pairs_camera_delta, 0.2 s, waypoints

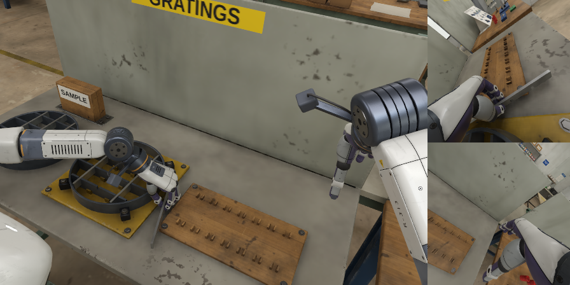R 235 54 594, -7 78 63, 45 -54 71, 96, tips 15 -12 123, 21 106 124, 4 106 125, -13 107 122, -28 104 102. L -139 174 909, -2 78 62, -99 -9 8, 0, tips 15 -38 124, 24 -53 125, 5 -54 125, -10 -40 61, -21 -39 55. Camera 734, 7 -78 -63

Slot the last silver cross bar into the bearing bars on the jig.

R: position x=+0 y=+0 z=+0 | L: position x=+0 y=-5 z=-4 grip=-1 thumb thumb_x=+3 thumb_y=-21 thumb_z=-9 index index_x=-3 index_y=+11 index_z=-4 middle middle_x=+0 middle_y=+11 middle_z=-6 ring ring_x=+0 ring_y=-1 ring_z=-3 little little_x=+0 little_y=+0 little_z=-2
